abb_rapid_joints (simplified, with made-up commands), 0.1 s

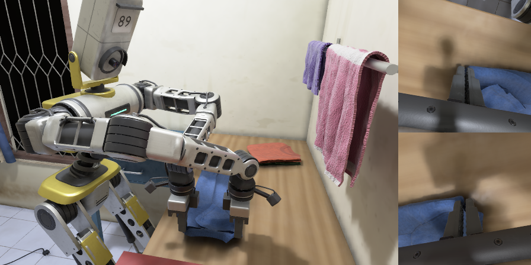R joints 100 9 -123 67 -65 65 37, 528 -57 42, -1 2 -100, 21 -98 -2, 6. L joints 91 -5 -104 82 -87 77 -81, 378 -98 43, 0 2 -100, -20 98 2, 3. Torso joints 326. Base. Camera 660 -657 563, -36 86 -36, 92 39 1
T_ROB_R: MoveAbsJ [100.2,9.0,-123.4,66.9,-65.4,65.3,37.4], v10, fine, tool0;
T_ROB_R: g_MoveTo 6.4;
T_ROB_L: MoveAbsJ [91.1,-5.2,-104.1,82.4,-86.8,77.3,-81.5], v10, fine, tool0;
T_ROB_L: g_MoveTo 3.2;
Set_torso [325.6];
Set_base [0.0,0.0,0.0];

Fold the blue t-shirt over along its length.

T_ROB_R: MoveAbsJ [103.1,7.5,-124.2,67.3,-63.8,66.7,38.5], v150, fine, tool0;
T_ROB_R: g_MoveTo 7.6;
T_ROB_L: MoveAbsJ [93.1,-2.5,-102.4,86.0,-85.9,77.9,-80.7], v150, fine, tool0;
T_ROB_L: g_MoveTo 1.9;
Set_base [0.0,-0.1,0.0];
